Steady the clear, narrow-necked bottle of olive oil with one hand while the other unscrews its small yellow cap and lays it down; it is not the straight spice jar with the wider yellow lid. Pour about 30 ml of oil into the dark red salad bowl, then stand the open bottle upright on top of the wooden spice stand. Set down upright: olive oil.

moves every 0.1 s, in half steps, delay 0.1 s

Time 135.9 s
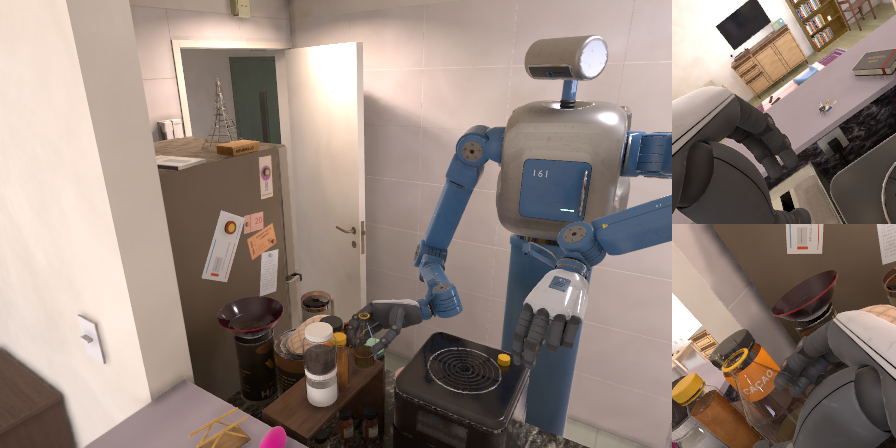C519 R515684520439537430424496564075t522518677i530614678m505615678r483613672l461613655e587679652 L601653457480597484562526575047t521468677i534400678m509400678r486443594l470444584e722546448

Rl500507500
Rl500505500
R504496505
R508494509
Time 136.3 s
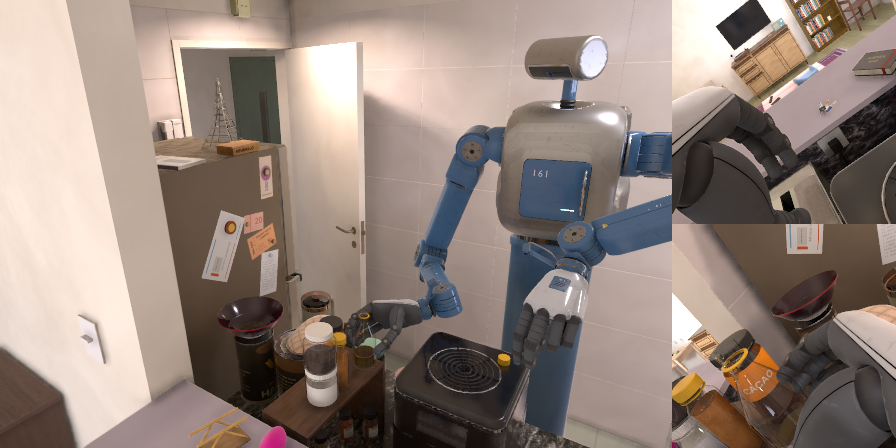C519 R514684520439537430424496564080t522515677i530617678m505617678r483617672l461621655e587679652 L601653457480597484562526575047t521468677i534400678m509400678r486443594l470444584e722546448

R517492521
R528488532
R538482545e512494537
R545476556e513492545
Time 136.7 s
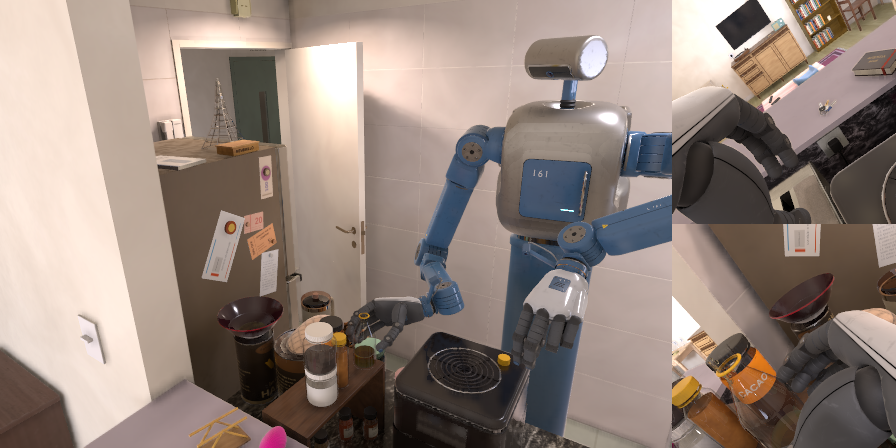C519 R519682525439537430424496564080t522515677i530617678m505617678r483617672l461621655e590678658 L601653457480597484562526575047t521468677i534400678m509400678r486443594l470444584e722546448

R549470561e516490551
R552464563e522488550
R552454561e520486549
R552446561e522484547
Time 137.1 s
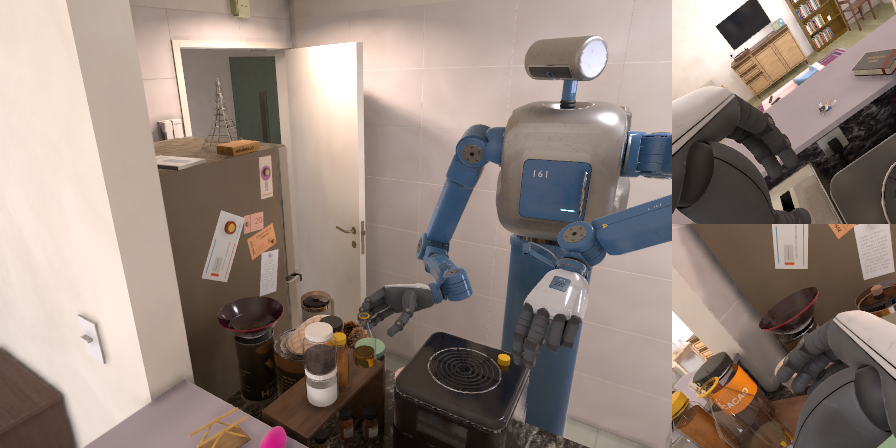C519 R528676536439537430423496564080t522515677i530617678m505617678r483617672l461621655e594675669 L601653457480597484562526575047t521468677i534400678m509400678r486443594l470444584e722546448

R548446555e518486542
R542452548e514488534
R531464535
R520474523
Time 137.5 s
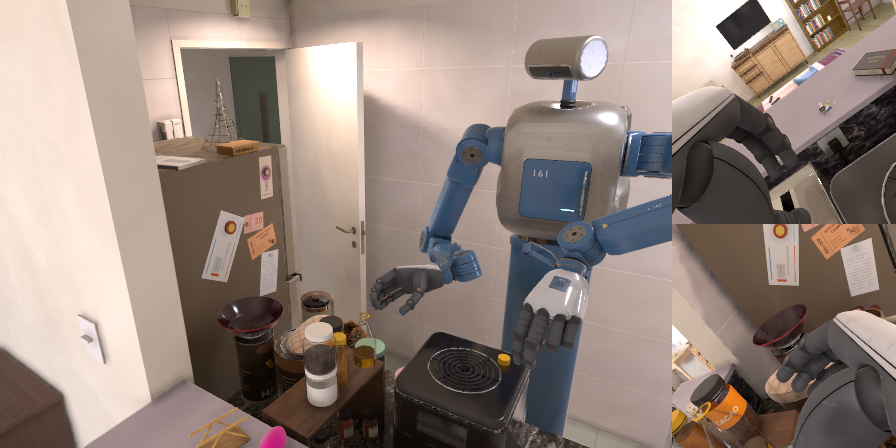C519 R537666547439537430423496564080t522515677i530617678m505617678r483617672l461621655e597672678 L601653457480597484562526575047t521468677i534400678m509400678r486443594l470444584e722546448

R512484514
hold
hold
hold
